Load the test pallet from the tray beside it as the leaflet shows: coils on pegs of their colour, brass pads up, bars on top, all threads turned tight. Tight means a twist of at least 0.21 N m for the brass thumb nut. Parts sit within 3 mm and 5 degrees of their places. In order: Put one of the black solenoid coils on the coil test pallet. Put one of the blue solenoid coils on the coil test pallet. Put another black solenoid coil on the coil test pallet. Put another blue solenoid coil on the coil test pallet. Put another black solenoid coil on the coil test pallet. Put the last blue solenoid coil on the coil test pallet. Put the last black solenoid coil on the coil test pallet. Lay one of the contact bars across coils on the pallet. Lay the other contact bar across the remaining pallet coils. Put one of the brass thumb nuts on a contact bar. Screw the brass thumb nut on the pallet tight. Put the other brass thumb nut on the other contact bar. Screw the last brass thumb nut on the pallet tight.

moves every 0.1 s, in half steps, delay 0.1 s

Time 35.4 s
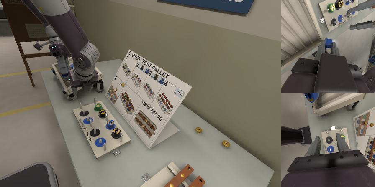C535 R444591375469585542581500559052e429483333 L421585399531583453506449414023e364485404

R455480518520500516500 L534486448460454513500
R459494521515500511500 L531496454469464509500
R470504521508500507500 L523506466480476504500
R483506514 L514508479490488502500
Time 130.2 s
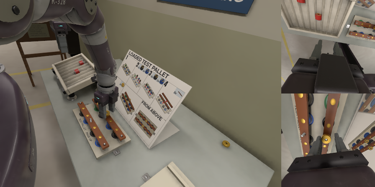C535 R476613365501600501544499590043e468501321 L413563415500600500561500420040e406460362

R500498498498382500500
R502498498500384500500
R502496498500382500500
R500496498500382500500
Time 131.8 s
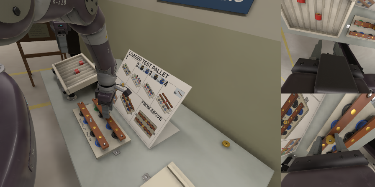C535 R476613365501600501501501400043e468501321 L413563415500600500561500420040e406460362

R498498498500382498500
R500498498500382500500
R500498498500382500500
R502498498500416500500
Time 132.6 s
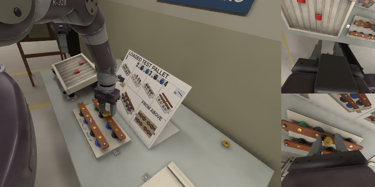C535 R476613365501600501593499462043e468501321 L413563415500600500561500420040e406460362

R501498496500502500500
R503498495500514500500
R503498495502554500500
R503498495502596500500
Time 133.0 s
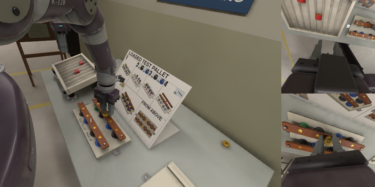C535 R476613366501600501589500454029e468501321 L412563415500600500561500420040e406460362

R501498496500616500500
R500498498500618500500
R496498501502616502500
R495498505502618502500
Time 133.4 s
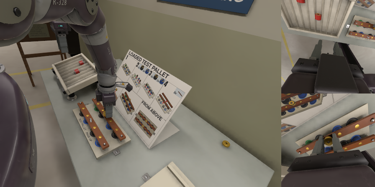C535 R477613364501600500523500403029e468501321 L413563414500600500561500420040e406460362

R496498509504618501500
R496498511504618499500
R497498515506618499500
R500498518506612501500
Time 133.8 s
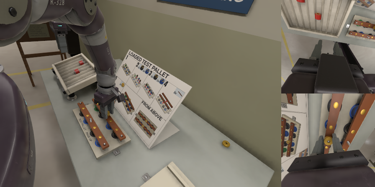C535 R476613363501600499438500421029e468502321 L413563414500600500561500420040e406460363

R502496518506584501500
R506496519506554499506
R508496517506542499500
R507496515506538499500
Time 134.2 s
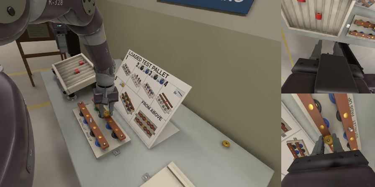C535 R475613363501600498407500464029e468502321 L412563414500600500561500420040e406460363

R509496512506540499500
R509496512506544499500
R511496512505572497500
R510496510503602497500
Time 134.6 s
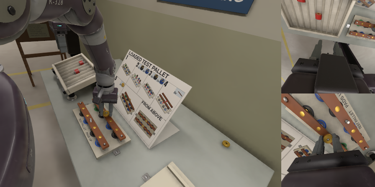C535 R475613364500600499400500502029e468502321 L412563414500600500561500420040e406460363

R510498510504614499500
R510498508506616499500
R507498505504618499500
R505498505504618499500
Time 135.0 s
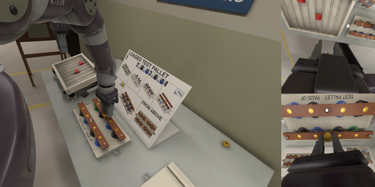C535 R475613365501600500428500570029e468502321 L412563415500600500561500420040e406460362

R503498505504618499500
R502498508504618499500
R502498510504618499500
R501498512504612499500
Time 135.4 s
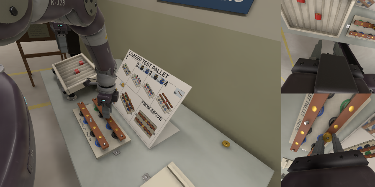C535 R476613363501600499520501598029e468502321 L413563414500600500561500420040e406460363

R501498514506586499500
R503496516506556499500
R503496516506542499500
R504496518506538499500
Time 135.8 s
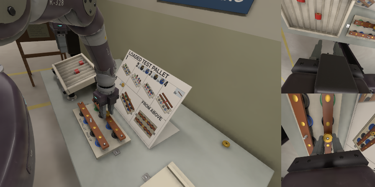C535 R475613363501600499568501573029e468502321 L412563414500600500561500420040e406460363

R504496518506538499500
R506496517506546499500
R508496517506574499500
R508496517506592499500
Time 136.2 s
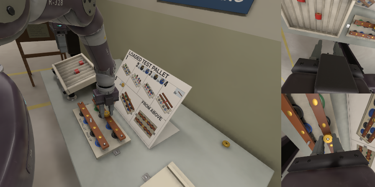C535 R475613363500600499588500548029e468502321 L412563414500600500561500420040e406460363

R509496514505564497500
R511496512505522497500
hold
hold
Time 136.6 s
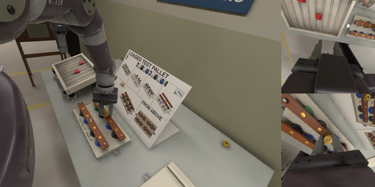C535 R475613364500600499600500505029e468502321 L412563415500600500561500420040e406460362

R504500499500500500500
hold
hold
hold
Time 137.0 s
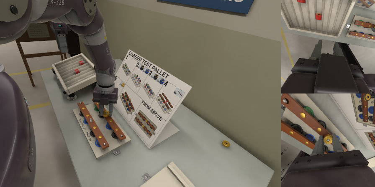C535 R475613364500600499600500504029e468502321 L412563415500600500561500420040e406460362

R502498498500500500500
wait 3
R500498498500500500500
hold
hold
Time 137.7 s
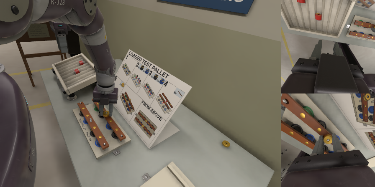C535 R474613364500600499600500504029e468502321 L413563415500600500561500420040e406460362

hold
hold
R499498496500500500514
hold
hold
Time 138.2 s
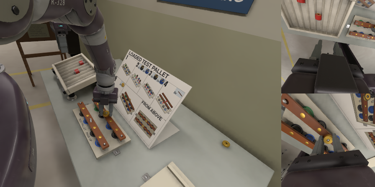C535 R474613364500600499600500504043e468502321 L413563415500600500561500420040e406460362

hold
R502498502503476497500
R509498506505434497500
R509498506502404500500
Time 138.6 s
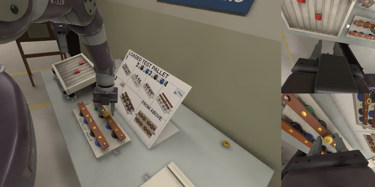C535 R475613365501600500598499518043e468502321 L413563415500600500561500420040e406460362

R504498501500394500500
R502498498500392498500
R503498497500394498500
R504498499500394500500
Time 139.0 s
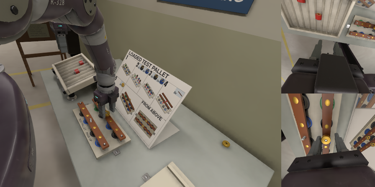C535 R475613365501600501556499583043e468502321 L412563415500600500561500420040e406460362

R504498499500392500500
R504498499500392498500
R502498498500394498500
R499498496500394500500
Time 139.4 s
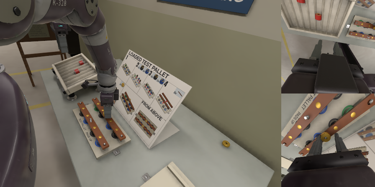C535 R476613365501600501477499597043e468502321 L413563415500600500561500420040e406460362

R499496496500394500500
R500498498500394498500
R500498498500392498500
R500498498500392498500
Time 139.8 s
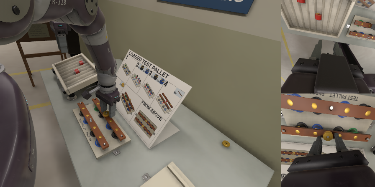C535 R476613365501600502413500550043e468502321 L413563415500600500561500420040e406460362

R502498498500394498500
R499498496498394498500
R499498496498394498500
R503498497500392498500
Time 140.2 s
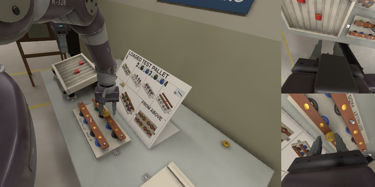C535 R476613366501600501402501482043e468502321 L413563415500600500561500420040e406460362

R505498497500392500500
R505498497500414500500
R506498499502456498500
R504498501502488498500
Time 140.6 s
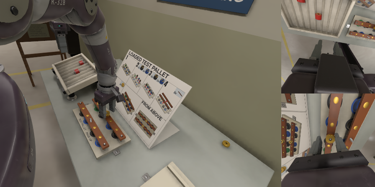C535 R476613365500600501444501417044e469502321 L412563415500600500561500420040e406460362

hold
hold
R502498502502504498460
R502498502502514500460
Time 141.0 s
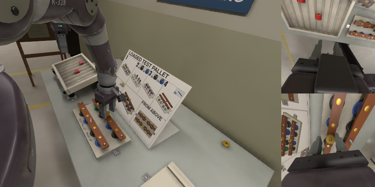C535 R476613365501600501446501416043e468502321 L413563415500600500561500420040e406460362

R506498511504548499466
R509496514504584499500
R510496516506600499500
R510498516506604499500
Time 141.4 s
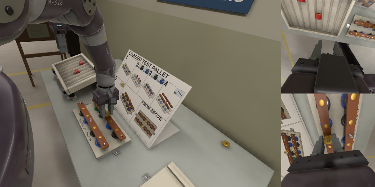C535 R475613363500600499416500446028e468502321 L412563414500600500561500420040e406460362

R512498516506604499500
R512498518505604497500
R514498517505604497500
R514498517506598499500
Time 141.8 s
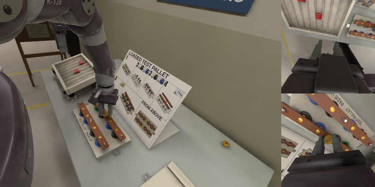C535 R474613363500600499401500511028e468502321 L412563414500600500561500420040e406460363

R516498517505576497500
R516498517505550497500
R518498517505536497500
R518496517505534497500
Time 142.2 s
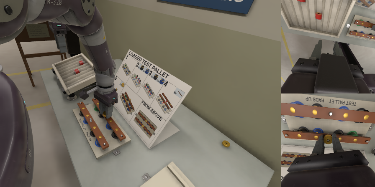C535 R474614363500600499423500564029e468502321 L412563414500600500561500420040e406460362

R516496515505534497500
R515496513505534497500
R515496513505534497500
R515496513505534497500
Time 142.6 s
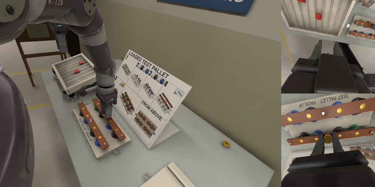C535 R474614364499600500440500580028e468502321 L412563414500600500561500420040e406460362

R515496513505534497500
R515496513505534497500
R515496513503534497500
R515496513503534497500
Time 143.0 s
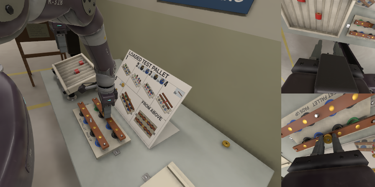C535 R474614364499600500462500592028e468502321 L412563414500600500561500420040e406460362

R515496513505534495500
R515496513505534495500
R515496511503532497500
R515496511503532497500
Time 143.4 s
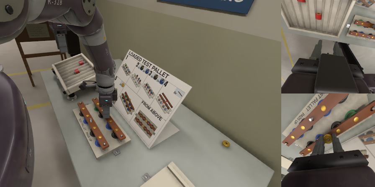C535 R474614364500600500485500599028e468502321 L412563414500600500561500420040e406460362

R515496511503534497500
R515496511503534497500
R515496511503534497500
R515496511503534497500
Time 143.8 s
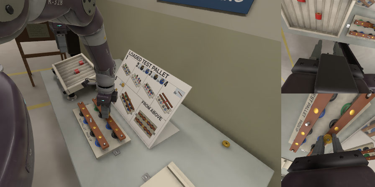C535 R475614364500600500509500600028e468502321 L412563414500600500561500420040e406460362

R515496511503534497500
R515496511503534497500
R515496511503534497500
R515496511503534497500
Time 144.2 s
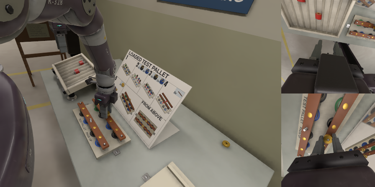C535 R475614364499600500533500595028e468502321 L412563414500600500561500420040e406460362

R515496511503534497500
R515496511503534497500
R515496511503534497500
R515496511503534497500
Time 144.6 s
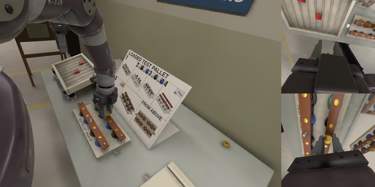C535 R475614364499600500552500585028e468502321 L412563414500600500561500420040e406460362

R515496511503534497500
R515496511503534497500
R515496511503534497500
R515496511503534495500
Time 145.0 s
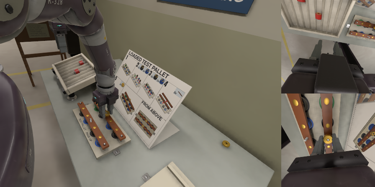C535 R475614364499600500571500571028e468502321 L412563414500600500561500420040e406460362

R515496511503532495500
R515496511503532497500
R515496511503534497500
R515496511503534497500
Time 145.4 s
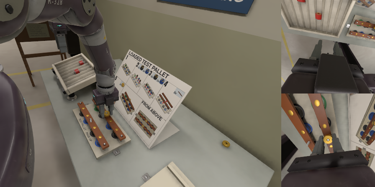C535 R475614364500600500585500552028e468502321 L412563414500600500561500420040e406460362

R515496511503534497500
R515496511503534497500
R515496511503534497500
R515496511503534497500
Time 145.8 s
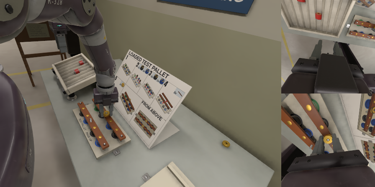C535 R475614364500600500595500530028e468502321 L412563414500600500561500420040e406460362

R515496511503534497500
R515496511503532497500
R515496511503520497500
hold
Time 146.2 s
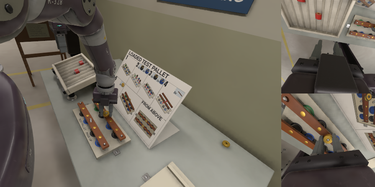C535 R475614364500600500600500507028e468502321 L412563414500600500561500420040e406460362

hold
R504500501500500500500
hold
hold
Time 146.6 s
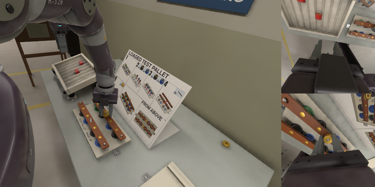C535 R475614364499600500600501504028e468502321 L412563414500600500561500420040e406460362

hold
R500498498500500500500
hold
hold
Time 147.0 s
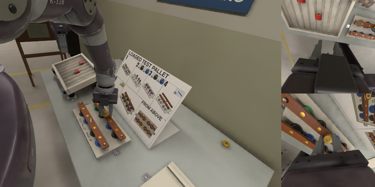C535 R474614364499600500600501505028e468502321 L412563415500600500561500420040e406460362

hold
R500498498500500500500
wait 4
R499498496500500500515
hold
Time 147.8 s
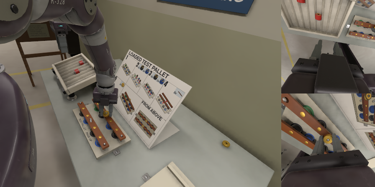C535 R474614364499600500600501505028e468501321 L413563415500600500561500420040e406460362

hold
hold
R504498501503482497500
R510496508503440495500
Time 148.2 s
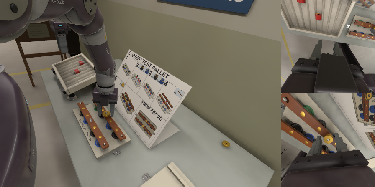C535 R474614364499600500600501505043e468501321 L413563415500600500561500420040e406460362

R512496510502406498500
R508498507500392498500
R504498501500390498500
R506498501500390498500
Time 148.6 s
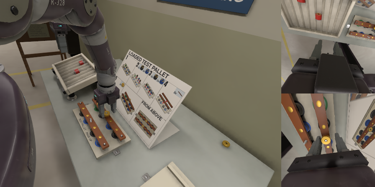C535 R476613365501600501579499562045e468502321 L412563415500600500561500420040e406460362

R507498503500390498500
R505498503500390500500
R505498503500390500500
R502498502502392498500
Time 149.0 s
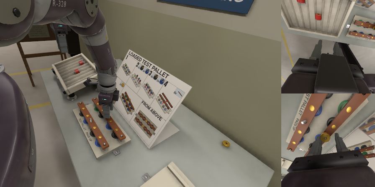C535 R476613366501600501496499600043e468502321 L413563415500600500561500420040e406460362

R500498498500390498500
R499496496500390498500
R499496496500410500500
R500498498500454500500
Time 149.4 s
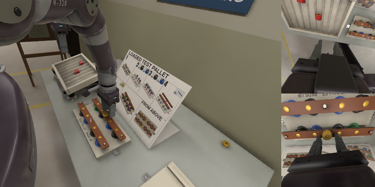C535 R477613366502600501430500572043e468502321 L413563415500600500561500420040e406460362

hold
hold
hold
R501498496500500500460
R501498496500500500460
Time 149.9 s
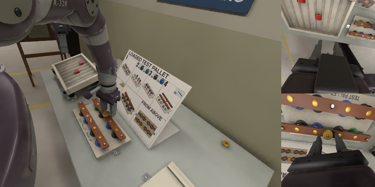C535 R477613366501600502417500556043e468502321 L413563415500600500561500420040e406460362

R503498493498500498471
hold
R503498493500506500500
R503498493500520500500
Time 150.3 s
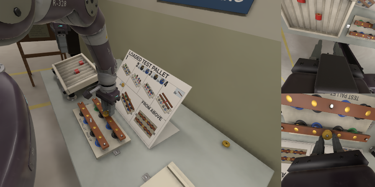C535 R476613366501600501417500556029e468502321 L412563415500600500561500420040e406460362

R503498493500528500500
R501498494500530500500
R501498496500532500500
R499498496500532500500
